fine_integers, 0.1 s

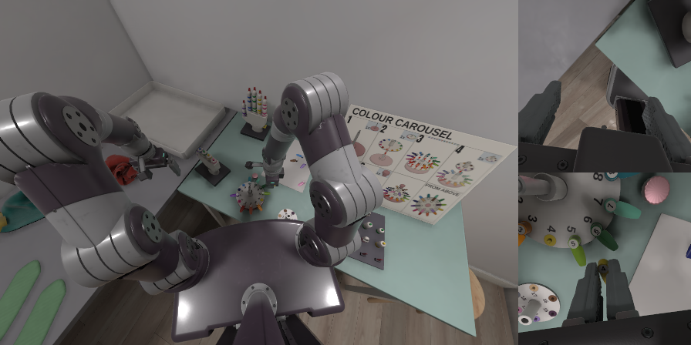R 333 -104 69, 0 -1 -100, 99 -12 1, 11. L 378 300 183, 1 0 -100, 0 -100 0, 94. Base. Camera 8 -8 745, 50 -7 -86, -14 -99 0
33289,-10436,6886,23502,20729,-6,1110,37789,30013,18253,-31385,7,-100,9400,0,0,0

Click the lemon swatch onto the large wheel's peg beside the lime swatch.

29560,-7689,7027,27366,15452,10,26,37777,30015,18268,-31390,8,-116,9400,-7,26,0
